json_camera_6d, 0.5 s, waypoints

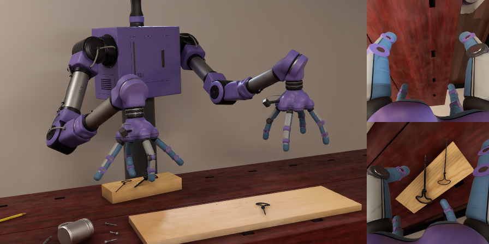R -134 166 1519, 10 99 4, -49 1 87, 122, tips 0 -74 179, 144 0 160, 0 68 179, -145 0 159. L 404 57 1733, 7 97 25, -88 -6 48, 195, tips 0 110 179, 109 -1 179, 0 -110 179, -110 0 179. Camera 490, -3 -98 -18
{"right": {"position": [-0.134, 0.166, 1.519], "rotation": [-0.866, 0.111, -0.488, -0.490, 0.011, 0.872], "gripper": 0.122, "thumb": [0.000, -0.074, 0.179], "index": [0.144, 0.000, 0.160], "middle": [0.000, 0.068, 0.179], "ring": [-0.145, 0.000, 0.159]}, "left": {"position": [0.404, 0.057, 1.733], "rotation": [-0.478, 0.254, -0.841, -0.875, -0.059, 0.480], "gripper": 0.195, "thumb": [0.000, 0.110, 0.179], "index": [0.109, -0.001, 0.179], "middle": [0.000, -0.110, 0.179], "ring": [-0.110, 0.000, 0.179]}}

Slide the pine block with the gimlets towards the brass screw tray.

{"right": {"position": [-0.133, 0.185, 1.522], "rotation": [-0.866, 0.115, -0.486, -0.491, -0.019, 0.871], "gripper": 0.097, "thumb": [0.000, -0.059, 0.179], "index": [0.147, 0.000, 0.158], "middle": [0.000, 0.058, 0.179], "ring": [-0.146, 0.000, 0.158]}, "left": {"position": [0.404, 0.057, 1.733], "rotation": [-0.478, 0.254, -0.841, -0.875, -0.059, 0.480], "gripper": 0.195, "thumb": [0.000, 0.110, 0.179], "index": [0.110, -0.001, 0.179], "middle": [0.000, -0.110, 0.179], "ring": [-0.110, 0.000, 0.179]}}
